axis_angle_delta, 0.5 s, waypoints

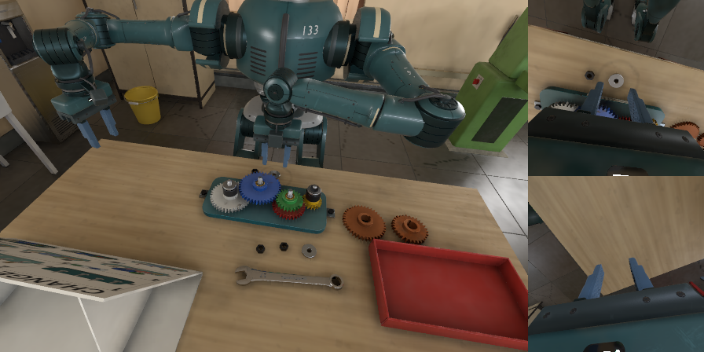R 365 -410 120, -1 0 -100, 97 -25 -1, 46. L 298 15 55, 0 0 -100, 0 100 0, 44. Base. Camera 822 56 502, -71 -10 -69, -16 99 3

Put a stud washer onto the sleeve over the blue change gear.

right position: 0.0 0.0 0.0
left position: 0.0 0.0 -1.6; rotation: 0.39 0.84 -0.37 0.2
base: 0.0 0.0 0.0
